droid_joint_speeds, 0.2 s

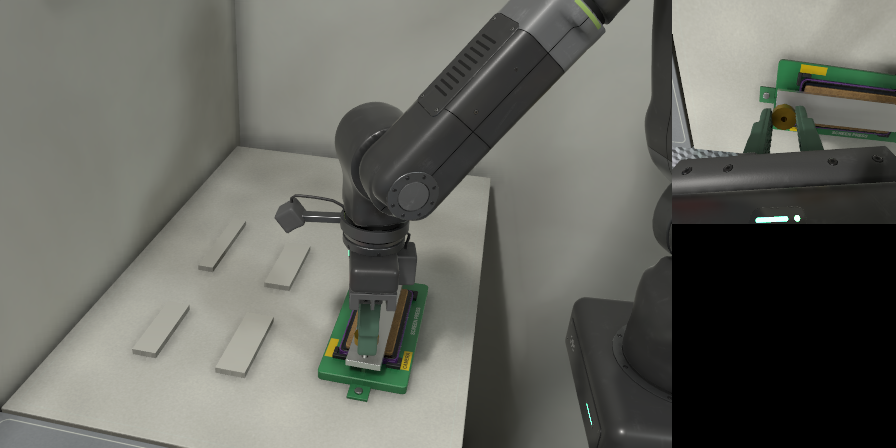R joints -21 30 108 0 41 -166, 435 73 66, 0 0 -100, 12 -99 0, 25. Torso joints 467. Camera 401 703 566, 10 -86 -50, -99 -13 3

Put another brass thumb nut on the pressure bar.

[0.00, 0.06, 0.01, 0.00, -0.08, 0.00, 0.91, 0.000]
